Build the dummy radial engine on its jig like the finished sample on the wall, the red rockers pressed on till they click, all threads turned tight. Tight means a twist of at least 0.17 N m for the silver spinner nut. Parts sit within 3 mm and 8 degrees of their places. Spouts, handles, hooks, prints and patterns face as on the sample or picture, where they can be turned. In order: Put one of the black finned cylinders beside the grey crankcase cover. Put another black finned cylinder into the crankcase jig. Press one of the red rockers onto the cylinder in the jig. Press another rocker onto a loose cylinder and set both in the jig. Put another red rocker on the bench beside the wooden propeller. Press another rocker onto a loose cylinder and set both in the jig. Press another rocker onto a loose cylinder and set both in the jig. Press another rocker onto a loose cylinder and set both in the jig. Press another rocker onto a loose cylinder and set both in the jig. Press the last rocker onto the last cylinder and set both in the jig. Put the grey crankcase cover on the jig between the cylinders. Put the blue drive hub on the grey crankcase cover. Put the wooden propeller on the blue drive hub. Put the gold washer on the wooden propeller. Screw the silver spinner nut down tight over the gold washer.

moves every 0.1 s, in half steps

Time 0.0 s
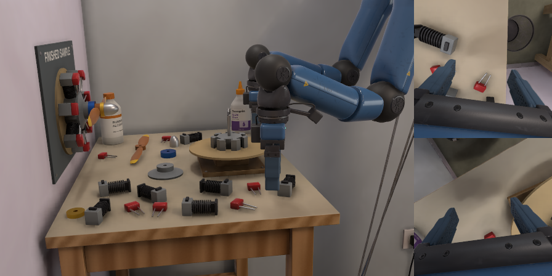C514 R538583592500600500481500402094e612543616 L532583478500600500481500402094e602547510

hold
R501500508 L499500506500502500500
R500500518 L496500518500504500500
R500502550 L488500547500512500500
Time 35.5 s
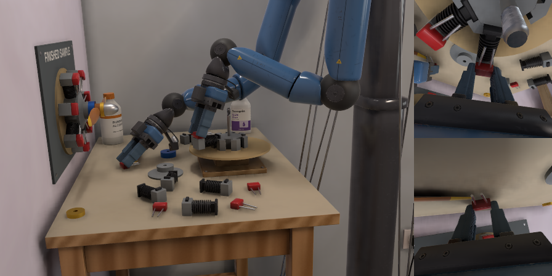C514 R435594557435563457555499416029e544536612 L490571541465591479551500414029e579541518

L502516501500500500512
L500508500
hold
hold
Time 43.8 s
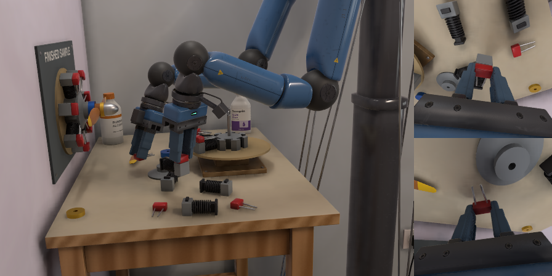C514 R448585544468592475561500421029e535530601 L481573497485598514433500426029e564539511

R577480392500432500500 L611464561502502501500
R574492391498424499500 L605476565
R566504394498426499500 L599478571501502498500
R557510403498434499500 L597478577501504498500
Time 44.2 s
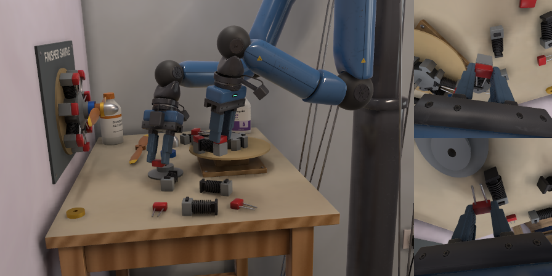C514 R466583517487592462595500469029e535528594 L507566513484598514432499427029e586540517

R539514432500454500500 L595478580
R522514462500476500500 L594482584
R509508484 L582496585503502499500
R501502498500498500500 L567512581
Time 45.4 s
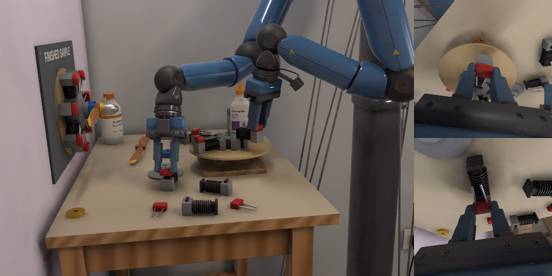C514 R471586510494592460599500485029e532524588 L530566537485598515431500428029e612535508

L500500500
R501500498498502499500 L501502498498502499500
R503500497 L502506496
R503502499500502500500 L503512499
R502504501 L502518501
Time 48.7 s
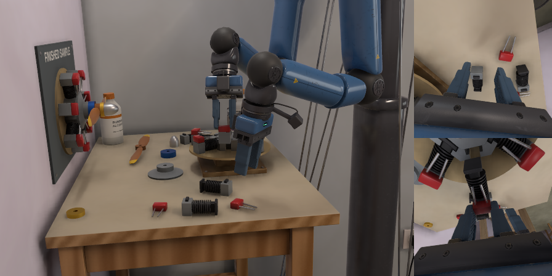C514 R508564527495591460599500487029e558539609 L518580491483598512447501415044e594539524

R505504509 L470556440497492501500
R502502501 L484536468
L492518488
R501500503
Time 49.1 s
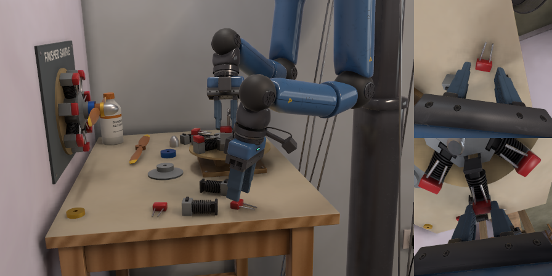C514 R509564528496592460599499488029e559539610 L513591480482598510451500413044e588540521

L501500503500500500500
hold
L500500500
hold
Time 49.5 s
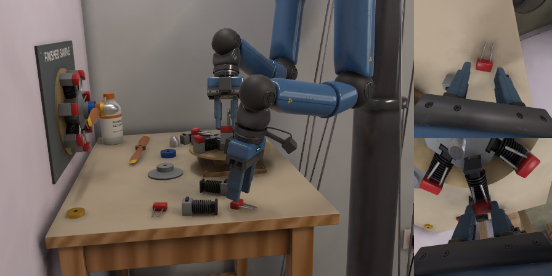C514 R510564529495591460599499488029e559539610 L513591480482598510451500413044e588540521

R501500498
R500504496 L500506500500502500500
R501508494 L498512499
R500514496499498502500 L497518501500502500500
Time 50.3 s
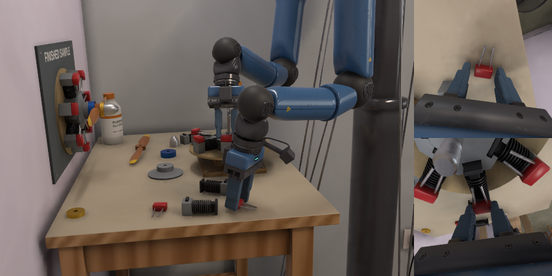C514 R510571528495592460599500488030e560539611 L512596481482598511449500414044e587540521

R501518498498500499512 L500502500
R501512498 L501500498500500500470
hold
R499502497
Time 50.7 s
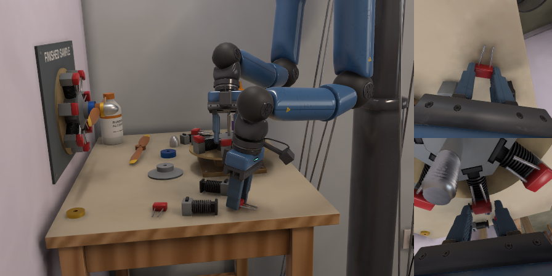C514 R510574528496591460599499488042e561539612 L512597481482598511449500414030e587540521

hold
hold
hold
hold
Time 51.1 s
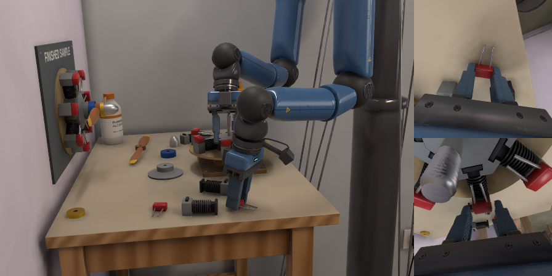C514 R510574528496591460599499488042e561539612 L512597481482598511449500414030e587540521

R499494502502500501503 L500492500
R496484509 L498482499500498500500
R485466533500500500500 L483462494500490500500
R471452559 L463446490500482500500
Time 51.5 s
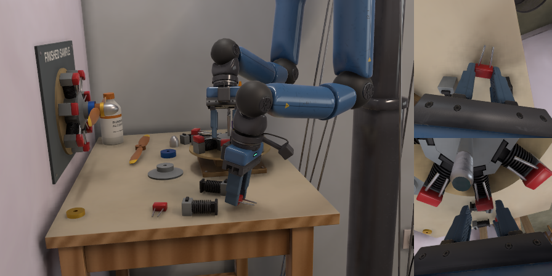C514 R508570531495592460599500488045e561539612 L510592480482598510452500412030e586540520

R456450588500502500500 L434450486500470500500
R448460606502508501500 L410468481500458500500
R452482610504524500500 L405486481500456500500
R462504608508542497500 L415498484500462500500
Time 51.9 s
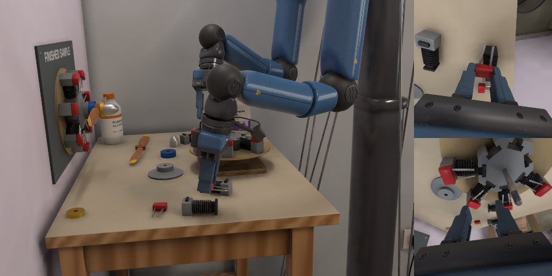C514 R498561552492592461598500480045e562540618 L493585476480598505478500402030e574540512

R478516606511560496500 L441506489500474500500
R494524605512572497500 L469510495499486502500
R511542606511574494500
R524558607510576492500
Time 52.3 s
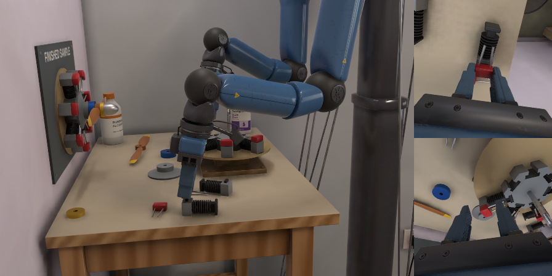C514 R496567575480595476576499435045e573540625 L484587475480598502491500400030e567539509

R537574602510574492500
R545586595509568491500 L500500500
R542582576506556492500
R533566552504540495500
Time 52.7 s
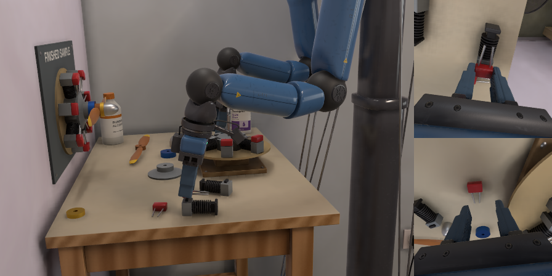C514 R505585596479597492535500406045e590538632 L484586475479598502491500400030e567539509

R519542526503520497500
R507520510501506498500
R500508500
hold
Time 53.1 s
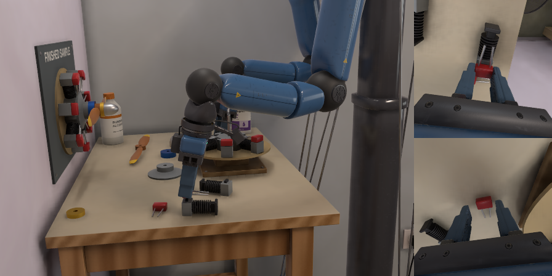C514 R507591599480598495526500403045e593537633 L484586475479598502491500400030e567539509

L500500500
hold
L500500500
R501504498 L498502499
R499510497500498500500 L498506499503502499500
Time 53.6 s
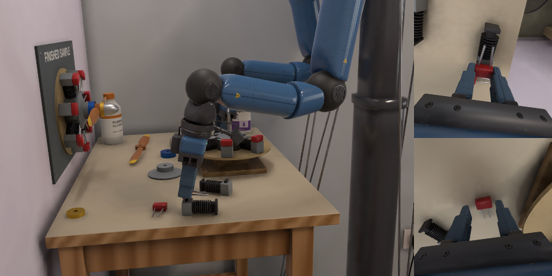C514 R507591599480598495526500404045e593537633 L484587475479598502491500400030e567539509

R497518497 L498510499
R496524498500498500460 L501514498
R496520498500500500460 L500514500
R496514498500500500460 L502512501
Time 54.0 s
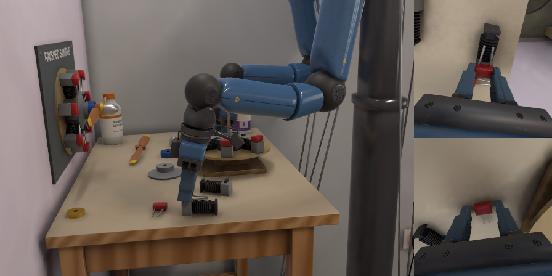C514 R507595599480598494528500404045e592537633 L484589475480598503490501401030e567539509

R498506499500500500460 L500512500
L500510500
L500500500
L500488500
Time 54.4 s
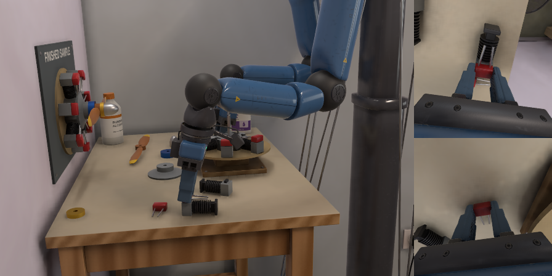C514 R506596599479598494528500404029e592537633 L484589475480598502490500401030e567539509

L500486500
hold
hold
hold
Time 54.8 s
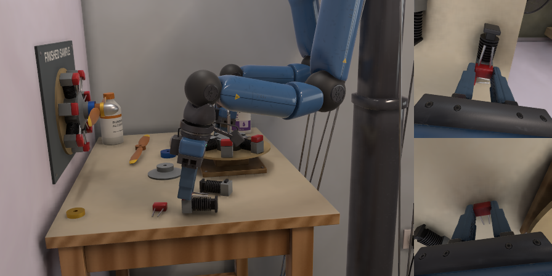C514 R506596598479598494528500404029e592538633 L484587475480598503490501401030e567539509

hold
hold
R495492498 L496490505
R485480493500504500500 L491478516
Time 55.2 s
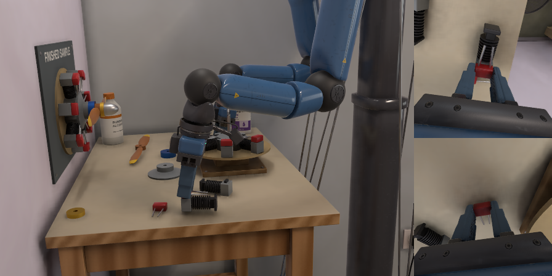C514 R505595598480598495527500404029e591538633 L484586475480598503490501401030e567539509

R465468484500520500500 L478450545
R448464479500540500500 L465426577
R437472480500564500500 L459418600500504500500
R436482486501586498500 L460422613500508500500
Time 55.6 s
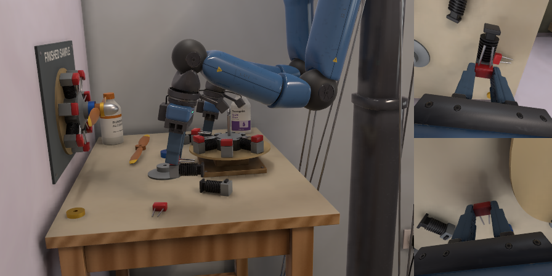C514 R494588594479598503489500401029e580540628 L476570493479598502488500401030e562538511

R441486495500596500500 L465444616500520500500
R446488502500598500500 L474468616503532499500
R456490511500600500500 L486480614503538499500
R461488518500600500500 L497484613502542501500
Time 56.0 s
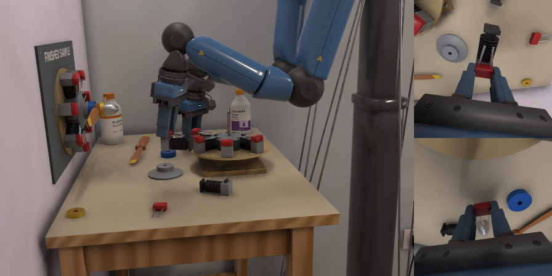C514 R482586595487598516424501435029e563540620 L471563518481598507465500406030e556537515

R469490525501600503500 L507486611500544500500
R474492534502600501500 L517488609500542500500
R481494542500600500500 L528490607502542501500
R485494548500600500500 L538490605503544499500
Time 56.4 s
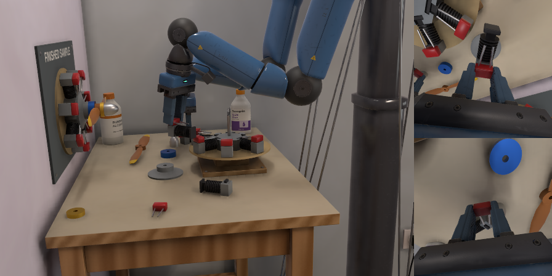C514 R477585602500598521400501496029e552538617 L475561539483598512440500420030e556537520

R492496556502598501500 L550490602501544498500
R496496562502598501500 L560490600500542500500
R502498564501592503500 L572494598500542500500
R507502562502578501500 L579502597500542500500
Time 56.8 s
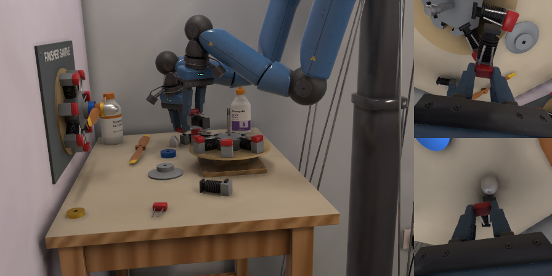C514 R476584615514598516423501564029e546537619 L487559561488598516417499444030e560538525

R509510544500552500500 L582520590500540500500
R505512524500528500500 L576532579503534499500
R502508510502512501500 L553530553503522499500
L528520526501512498500
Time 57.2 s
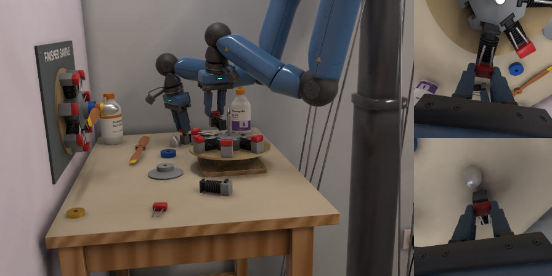C514 R477586622518598512444500583029e546537622 L504565579493598519406499466030e568539526

L511510509
L503504503
hold
hold
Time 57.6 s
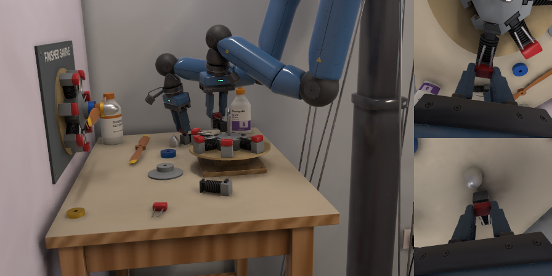C514 R477586622518598512444500583029e546537621 L504566580494598519405500468030e568539526

R504498500498502499500 L502500501
R507498499498504499500 L501504503
R505502498 L499512502501500503500
R501506498 L500520500
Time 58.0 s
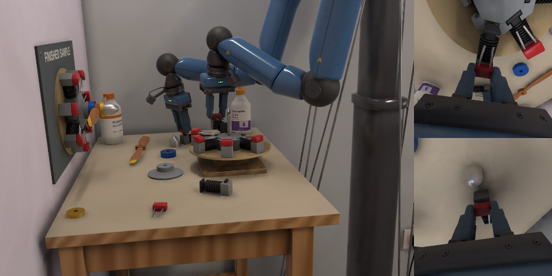C514 R478586621519598511445501584029e546537622 L504567580493598520405500468030e569539526

R500510500 L502528496500500500500
R500512500 L498532499
R502514501 L498526499
R500512500 L500518500500500500511
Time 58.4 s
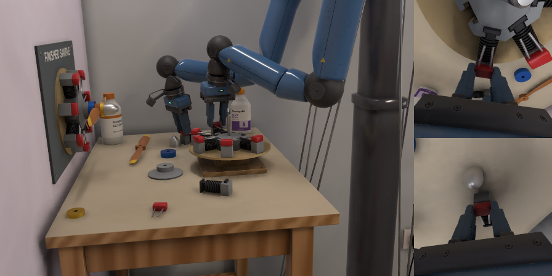C514 R478588621519598511445501584029e546537622 L504573580493598520405500468030e571540524

R500512500499500502500 L500508500
R502512501 L500502500
hold
hold
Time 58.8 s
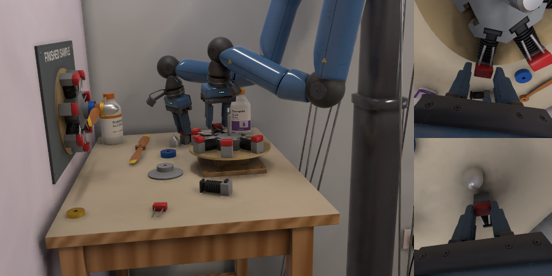C514 R478588621518598511445500584029e547537622 L505574580493598520405500468041e571540524

hold
R502510501
R502498501
R502488501
R499486502
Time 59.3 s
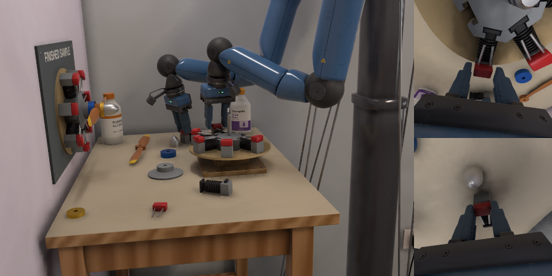C514 R478587621518598511445501584029e547538622 L504574580493598520405500468041e571540524

hold
hold
hold
hold
hold
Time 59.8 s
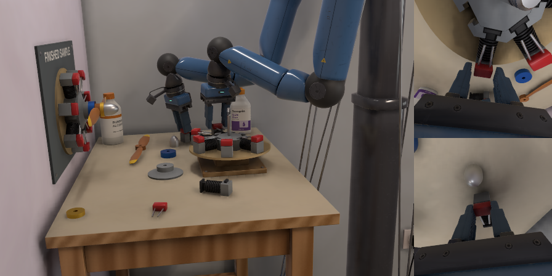C514 R478587621518598511445501584029e547538622 L504574580493598520405500468041e571540524

L500494500
R502498501500498500500 L500482496500500500503
R512496503500488500500 L496462485500494500500
R528492506500474500500 L488448473500486500500
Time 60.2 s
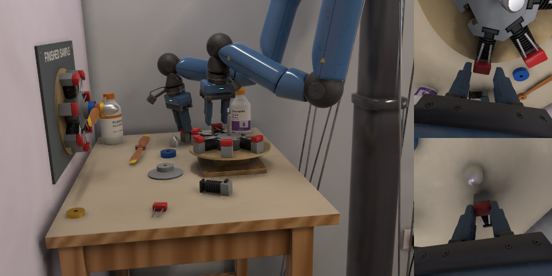C514 R479586622517598511442501581029e548538622 L504570578493598519406500466041e570540524

R554484511501448498500 L468458448500464500500
R576478517501424498500 L449476424500440500500
R584474514500408500500 L438498408500422500500
R584472507500400500500 L437514401500410500500
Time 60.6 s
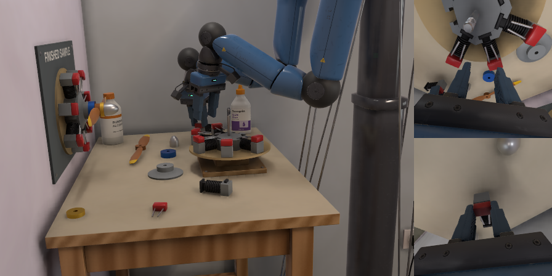C514 R494582625509598519409500541029e566540623 L494564563486598515428500431044e568539523

R578472498501400498500 L440522396498406499500
R571474488501400498500 L443524393497406501500
R564474481501398498500 L448526393499406502500
R558472474500398500500 L453526391500406500500
